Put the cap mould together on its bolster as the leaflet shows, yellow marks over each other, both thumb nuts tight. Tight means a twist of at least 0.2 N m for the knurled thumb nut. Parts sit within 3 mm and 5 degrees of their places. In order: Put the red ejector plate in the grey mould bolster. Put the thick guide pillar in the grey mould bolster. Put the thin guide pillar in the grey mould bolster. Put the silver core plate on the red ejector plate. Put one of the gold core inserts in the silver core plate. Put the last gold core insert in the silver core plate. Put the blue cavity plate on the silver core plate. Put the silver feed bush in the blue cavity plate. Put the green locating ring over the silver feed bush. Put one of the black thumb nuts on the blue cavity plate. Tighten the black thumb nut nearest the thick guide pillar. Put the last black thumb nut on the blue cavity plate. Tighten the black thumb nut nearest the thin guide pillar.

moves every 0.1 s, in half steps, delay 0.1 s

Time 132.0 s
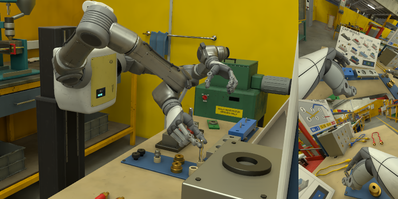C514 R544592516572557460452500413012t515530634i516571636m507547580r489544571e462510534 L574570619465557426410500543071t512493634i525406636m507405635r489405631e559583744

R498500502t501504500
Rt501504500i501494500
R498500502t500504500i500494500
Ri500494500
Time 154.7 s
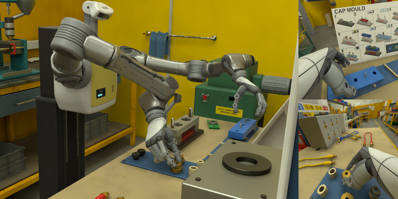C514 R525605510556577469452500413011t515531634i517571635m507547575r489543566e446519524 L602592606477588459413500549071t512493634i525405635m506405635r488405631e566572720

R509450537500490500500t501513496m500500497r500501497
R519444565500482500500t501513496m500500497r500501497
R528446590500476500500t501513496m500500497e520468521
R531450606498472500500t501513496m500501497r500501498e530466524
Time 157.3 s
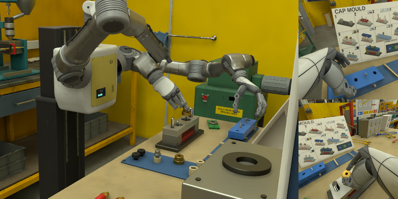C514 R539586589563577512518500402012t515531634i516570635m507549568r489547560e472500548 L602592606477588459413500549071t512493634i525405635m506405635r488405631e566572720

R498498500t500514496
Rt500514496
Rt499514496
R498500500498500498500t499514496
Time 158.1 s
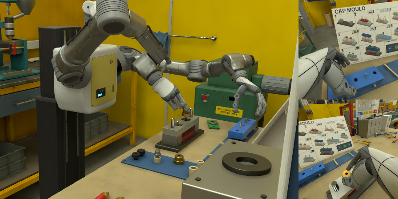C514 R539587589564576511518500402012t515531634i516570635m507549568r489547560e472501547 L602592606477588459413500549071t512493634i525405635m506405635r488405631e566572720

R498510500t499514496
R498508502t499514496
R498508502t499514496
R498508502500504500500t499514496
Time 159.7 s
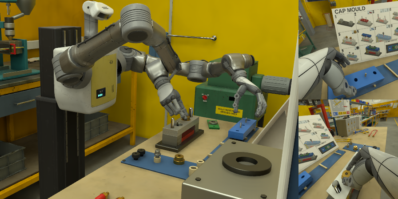C514 R539593589562576484476500403012t515531634i516570635m507549568r489547560e490508560 L602592606477588459413500549071t512493634i525405635m506405635r488405631e566572720

Rt499513496
Rt498513497
R498500500t499506499i501494499
R498502500t500499500i500501500
hold
R498500500t500499500
R498494500t500499500i500501500
R498484500t500498500i500501500
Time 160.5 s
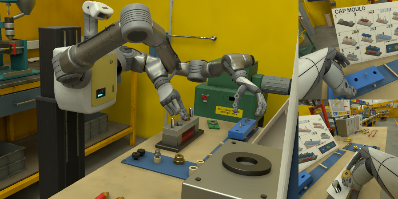C514 R539593589562577484476500403014t515530634i516572635m507549568r489547560e490508560 L602592607477588459413500549071t512493634i525405635m506405635r488405631e566572720

R497464495t499494500i500505500m500500501r500499501
R496442489498498498500t499494500i500505500m500499506r500498505
R490434457500490500500r500499506
R485442415500482500500m500500506r500499506e390470418
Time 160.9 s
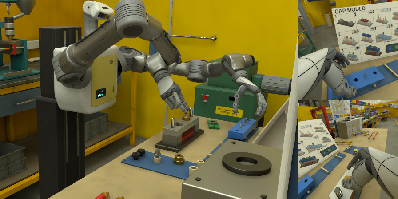C514 R539585587563576485477500403022t514524634i516577635m507548571r489545563e486503559 L602592607477588459413500549071t512493634i525405635m506405635r488405631e566572720

R478466381500476500500m500500506r500499506e364492396
R473496366500472500500m500500506e351522392
R469522365500472500500m500499504r500499503e346544397
R464538366500472498500m500500502e344558413
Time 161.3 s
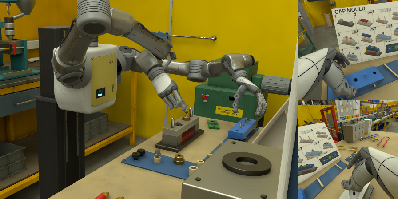C514 R535580563564577497495500400023t514523634i516578635m507547578r489544570e459501539 L602592606477588459413500549071t512493634i525405635m506405635r488405631e566572720

R461550372498472498500m500500501e349564430
R458556377498472500500m500500501e356568448
R458558387498474500500e378560469
R461556402500478498500
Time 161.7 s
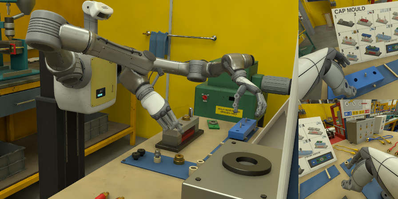C514 R529589540564577509514500401023t514523634i516578635m507547580r489543571e427514523 L602592606477588459413500549071t512493634i525405635m506405635r488405631e566572720

R468550426500484498500
R476540450500488500500
R485526472
hold
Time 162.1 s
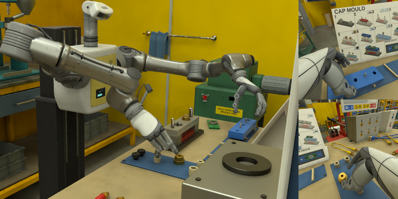C514 R522601523562576518527500404023t514523634i516578635m507547580r489543571e410522520 L602592606477588459413500549071t512493634i525405635m506405635r488405631e566572720

R498500500
hold
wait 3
R501498504
hold
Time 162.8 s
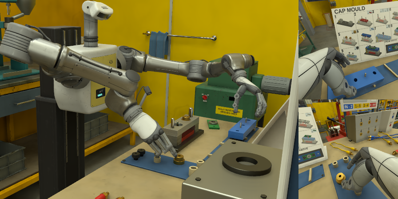C514 R522602522562576517527500404023t514523634i516578635m507547580r489543571e409523520 L602592606477588459413500549071t512493634i525405635m506405635r488405631e566572720

hold
R501498504
R511508508
R522518511500498500500
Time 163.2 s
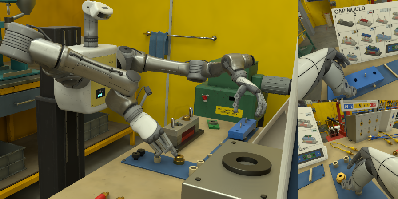C514 R522602522562576517527500404023t514523634i516578635m507547580r489543571e410523520 L602592606477588459413500549071t512493634i525405635m506405635r488405631e566572720

R528520512
R525516509
R513508507498500500500
R503500505
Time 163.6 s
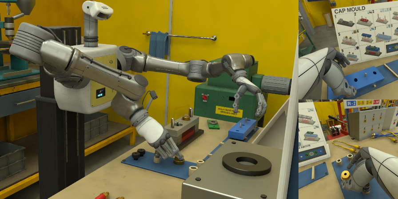C514 R527606524562576518528500404023t514523634i516578635m507547580r489543571e418523519 L602592606477589459413500549071t512493634i525405635m506405635r488405631e566572720

hold
hold
R500500502t500501500i500499500
Rt501505500i500495500
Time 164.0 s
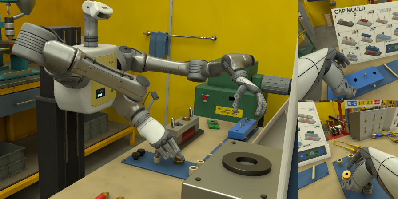C514 R528606524562576518528500404023t514523634i516578635m507547580r489543571e419523519 L602592606477588459413500549071t512493634i525405635m506405635r488405631e566572720

Rt501508500i500492500
R497500504t501510500i500489500
hold
R500498502t500502499i501496499
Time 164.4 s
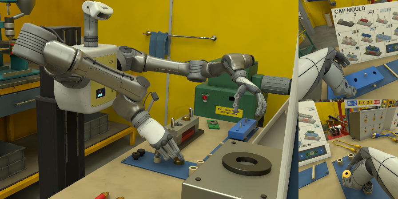C514 R528607525562576518528499404012t515530634i516572636m507547580r489543571e420523519 L602592606477588459413500549071t512493634i525405635m506405635r488405631e566572720

R500498502t500507498i502490497m500500497r500500497
Rt500512496i502487495
Rt501513496m500500496r500500497
R499494504t501515496i502487496m500500497r500500497
R500484502t501514497i502487497m500500497r500500497
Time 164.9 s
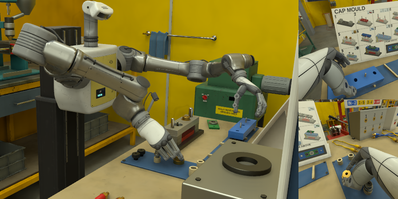C514 R528607524562576518528500404011t515530634i516570635m507547577r489543568e420523519 L602592606477588459413500549071t512493634i525405635m506405635r488405631e566572720

R499472506500502500500t501514497m500500497r500500497
R500456520500516500500t501514497m500500497r500501497e517478508
R502440539500532500500t501514496m500500497r500501497e545468511
R507428565500552500500t501514496m500500497r500501497e592454521
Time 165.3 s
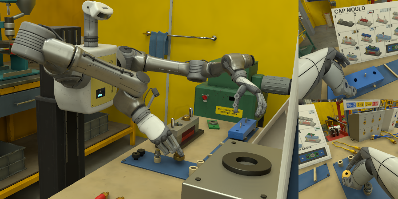C514 R528602526563576515524500403011t515531634i517570635m507547573r489544564e419521520 L602592606477589459413500549071t512493634i525405635m506405635r488405631e566572720

R509424586500566500500t501514496m500500497e639442537
R511426596500574502500t501513496i502486496m500500497r500501498e670438558
R510430600500578502500t501513496m500501498e680444580
R510440602500580502500t501513496r500502499e674452599
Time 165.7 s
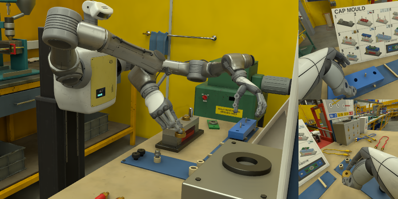C514 R530587540564576488480501402011t515531634i517570635m507547569r489545561e443510527 L602592606477588459413500549071t512493634i525405635m506405635r488405631e566572720

R507448604498580502500t501513496m500501499e658442625
R507460604498578502500t501514497e637436649
R506476601498578500500t501514497e614448652
R505506587500570500500t501514497e597492616
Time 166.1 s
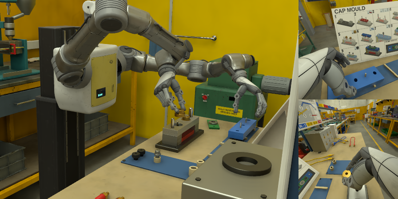C514 R530577559546576455430500428012t515531634i517570635m507548568r489547560e474497552 L602592606477588459413500549071t512493634i525405635m506405635r488405631e566572720

R504534568500556500500t501514496e585532573
R502550539502534500500t501514496
R499548516502516500500t501514496
R495528503t501514496
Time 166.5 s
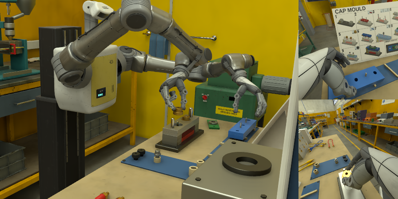C514 R531582573525576440408499461012t515531634i517570635m507548568r489547560e490499570 L602592607477588459413500549071t512493634i525405635m506405635r488405631e566572720

R498508502t501514496
Rt501514496
Rt501514496
Rt501514496
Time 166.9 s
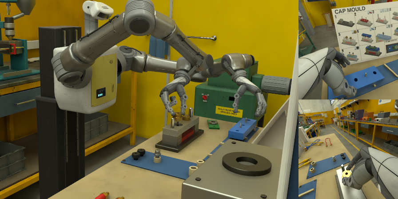C514 R530586574523576440407500463012t515531634i517570635m507548568r489547560e492502570 L602592607477588459413500549071t512493634i525405635m506405635r488405631e566572720

Rt501514496
R495498497t501514496
Rt501514496
Rt501514496
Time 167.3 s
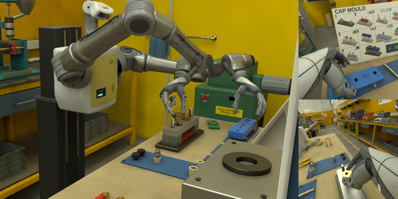C514 R530586574523576440407500463012t515531634i517570635m507548568r489547560e492502570 L602592607477588459413500549071t512493634i525405635m506405635r488405631e566572720

Rt501514496
Rt501514496
Rt501514496
R498500500t501514496
R498504500500500498500t501514496
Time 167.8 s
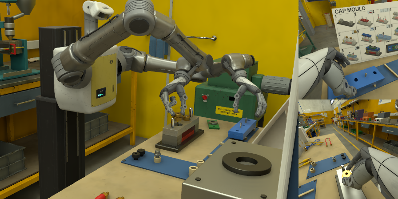C514 R530586573523576440407500463012t515531634i517570635m507548568r489547560e492502569 L602592607477588459413500549071t512493634i525405635m506405635r488405631e566572720

R500506500t501514496
R498508500t501514496
R498508500t501514496
R498508500t501514496
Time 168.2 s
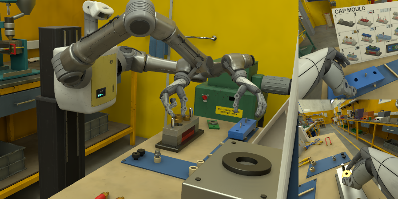C514 R531588573524576440407500463012t515531634i517570635m507548568r489547560e493503569 L602592607477588459413500549071t512493634i525405635m506405635r488405631e566572720

R498510500t501514496
R496510501t501514496
R496508501500496500500t501514496
R496504499500480500500t501514496
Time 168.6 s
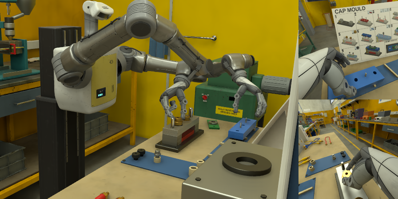C514 R531590573524576440407500463012t515531634i517570635m507548568r489547560e494504569 L602592606477588459413500549071t512493634i525405635m506405635r488405631e566572720

R494502499500468500500t501514496
R492500498500462498500t501514496
R493500496500462500500t501514496
R495500497500462500500t501514496
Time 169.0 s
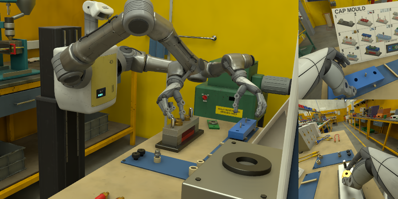C514 R531591573538576447418501443012t515531634i517570635m507548568r489547560e492502568 L602592607477588459413500549071t512493634i525405635m506405635r488405631e566572720

R495502497500466500500t501514496
R496506499500480500500t501514496e494494499
R496508501t501514496
R498508502t501514496
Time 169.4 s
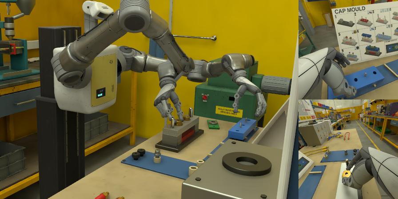C514 R530592573547576455431501428012t515531634i517570635m507548568r489547560e488499567 L602592606477588459413500549071t512493634i525405635m506405635r488405631e566572720

R498506500t501514496
R498502500t501514496
Rt501513496
Rt501513496
Rt501513496i502487496
R498502500t501506499i501494499 L496508497
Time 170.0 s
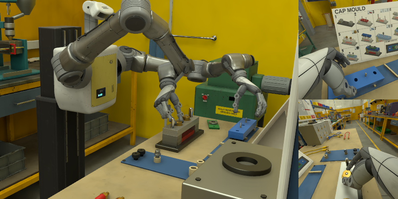C514 R530593573547576455431501428012t515531634i517570635m507548568r489547560e489500567 L602592607477588459413500549071t512493634i525405635m506405635r488405631e566572720

Rt500500501i500501500 L491522492
Rt500499500 L489538485500498500500
L488550481e493538484
R498496500t500498500i500499500 L488550481e493536484
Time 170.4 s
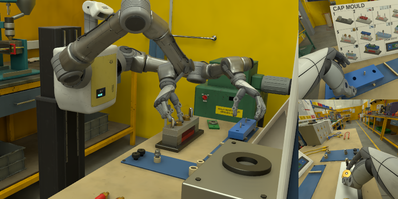C514 R530593573547576455430501428013t515531634i516573636m507548568r489547560e489500567 L601597605477588459413500549071t512493634i525405635m506405635r488405631e565574719

R498484500t499497500i500501500 L489538485
R495466497500498500500t499495500i500503500 L491520492
R491446492500494500500i500504500
R484436468496480497500i500502500m500499505r500498505 L496498499
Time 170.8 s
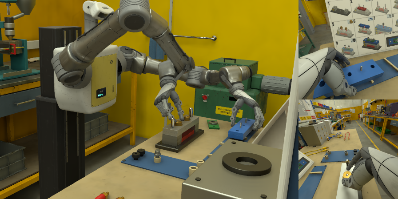C514 R531590573547576456431500428016t515528634i516574636m507548568r489547560e487498567 L600605602477588459413500548071t512493634i525405635m506405635r488405631e564579717

R473436435495460493500m500499506r500497507
R458460408496444491500m500500506r500497507e360470408 L498498500
R450490394494434491500m499500507r500499506e335496388
R448514393494430491500m499500506e313534378
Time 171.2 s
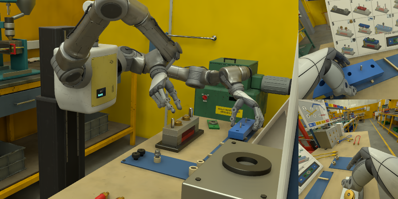C514 R526579561560573468452501412020t514525634i516576636m507547573r489544567e466489554 L600605602477588459413500548071t512493634i525405635m506405635r488405631e564580717

R447530399496432489500m500500502r500500503e286572380
R448538408498436489500m500500502e272602400
R451538420500444490500m500500502e281616434
R456540428500448492500e293642463
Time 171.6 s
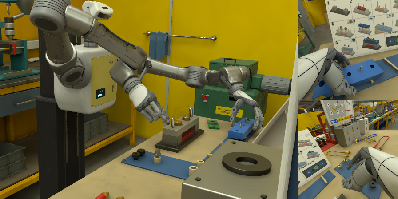C514 R517584541573568500500501400020t514525634i517576636m507547578r489544571e422502529 L599605602477588459412500548071t512493634i525405635m506405635r488405631e564580717

R458548434502448492500e311672486
R456554434504448493500e353652509
R458548436502456490500e412578519
R468536448500468492500e465512513
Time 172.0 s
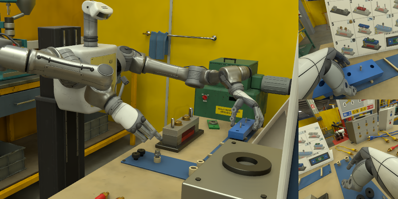C514 R510592530572565526533501406020t514525634i517576636m507547580r489543571e384533525 L599605602478588459412500548071t512493634i525405635m506405635r488405631e564580717

R482520470499482494500e497488504
R493506486
R496500497500498498500
hold
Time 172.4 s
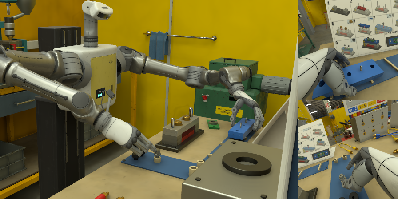C514 R505600521568562540551500414020t514525634i517576636m507547580r489543571e379535527 L600606602477588459412500548071t512493634i525405635m506405635r488405631e564580717

hold
hold
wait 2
R499496504
R499496506
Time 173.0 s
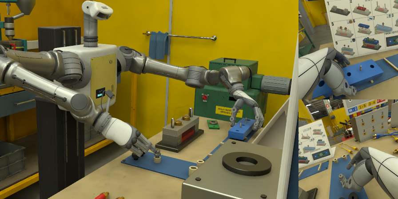C514 R505599521568562540551500414020t514525634i517576636m507547580r489543571e379534527 L599605602478588459412500548071t512493634i525405635m506405635r488405631e564580717

hold
hold
hold
Lt501496500i500503500m500503500r500504500
Lt501493500i500507500m500507500r500507500
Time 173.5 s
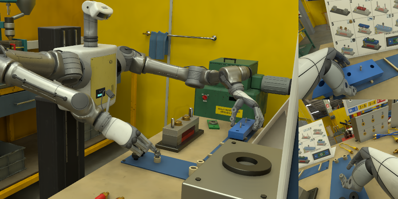C514 R505599522568562540551500414020t514525634i517576636m507547580r489543571e379535527 L599605602478588459412500548071t512493634i525405635m506405635r488405631e564580717

Lt502490500i500510500m500510500r500510500
Lt502489500i500511500m500511500r500510500
Lt500496500i500501500m500499500r500503500
Lt501484498i500504499m500500499r500502500
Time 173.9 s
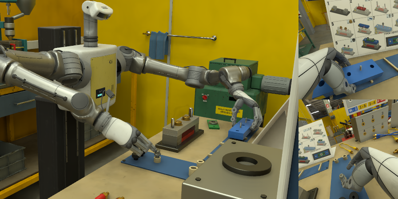C514 R505599522568562540551500414020t514525634i517576636m507547580r489543571e379535527 L599605602478588459412500548055t513486634i525415636m506415636r488416631e564580717

Lt502469494i499512498m500504498
Lt503461490i499518497m500509498r500505499
L500492502t503464491i499519497r500507499
L500480502t504460488i498524495m500513497
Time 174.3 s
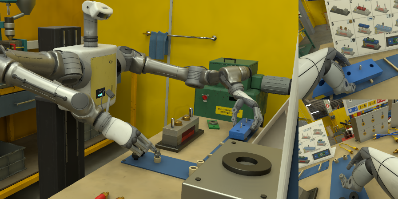C514 R505599522568562540551500414020t514525634i517576636m507547580r489543571e379535527 L599605602478588459412500548052t513483634i525415635m506414635r488414631e564580717

L492462498t504460488
L477444493t503461488
L452430486t503463490i499522496m500512498
L426426474t503465491i499521496m500511498
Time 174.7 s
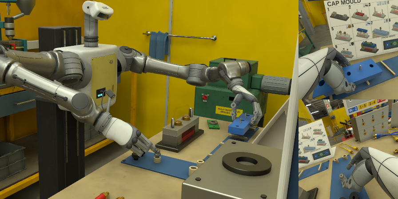C514 R505599522568562540551500414020t514525634i517576636m507547580r489543571e379535527 L597598600478588459412500548052t513483634i524415635m506415635r488415631e565577716

L405432464t502468492i499519497m500510498
L394442462t502470493i499517497m500509498r501506499
L389448463t501473494i499515497m500508498r501505499e500476453
L385452464t501475495i499514498
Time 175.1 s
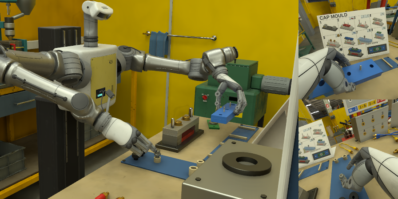C514 R505600521568562540551500414020t514525634i517576636m507547580r489543571e379535527 L577586592478588459412501548052t513483634i524415635m506415635r489415631e566569711

L381458465t501475495m500507499
L380464467t501475495
L387472473t501472495i500515498m500508499
L397482477t502470493i499517497m500509498
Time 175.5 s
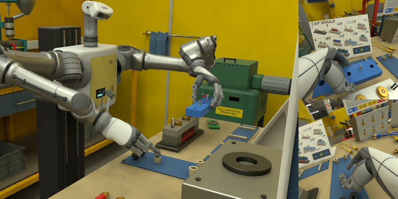C514 R505599522568562540551500414020t514525634i517576636m507547580r489543571e379535527 L552579584478588459412501548053t513484634i524415635m506415635r489415631e565563699

L417496485t502467492
L443508490t502467492e491510465
L470510498t502467492i499517497e494518480
L489504502t502467492e497508493
